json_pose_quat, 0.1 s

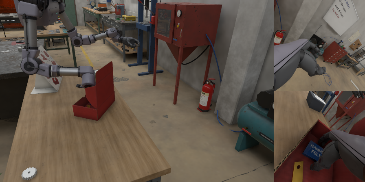R 329 -245 802, 0 1 -100, 42 91 1, 80, tips 14 -1 124, 25 94 126, 5 94 125, -11 40 65, -27 38 58. L 631 177 1077, 27 -93 -26, -96 -29 1, 44, tips 15 -17 124, 23 -76 125, 5 -76 125, -11 -40 66, -27 -38 60. Base. Camera 442 -1378 1447, 12 88 -45, 99 -13 1
{"right": {"position": [0.329, -0.245, 0.802], "rotation": [0.000, 0.217, 0.976, 0.005], "gripper": 0.080, "thumb": [0.014, -0.001, 0.124], "index": [0.025, 0.094, 0.126], "middle": [0.005, 0.094, 0.125], "ring": [-0.011, 0.040, 0.065], "little": [-0.027, 0.038, 0.058]}, "left": {"position": [0.631, 0.177, 1.077], "rotation": [0.367, 0.638, -0.471, 0.486], "gripper": 0.044, "thumb": [0.015, -0.017, 0.124], "index": [0.023, -0.076, 0.125], "middle": [0.005, -0.076, 0.125], "ring": [-0.011, -0.040, 0.066], "little": [-0.027, -0.038, 0.060]}, "base": [0.000, 0.000, 0.000]}

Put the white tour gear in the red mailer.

{"right": {"position": [0.329, -0.245, 0.805], "rotation": [0.001, 0.217, 0.976, 0.005], "thumb": [0.015, -0.001, 0.124], "index": [0.025, 0.094, 0.125], "ring": [-0.011, 0.040, 0.066], "little": [-0.027, 0.038, 0.059]}, "left": {"index": [0.023, -0.077, 0.125], "little": [-0.027, -0.038, 0.059]}}
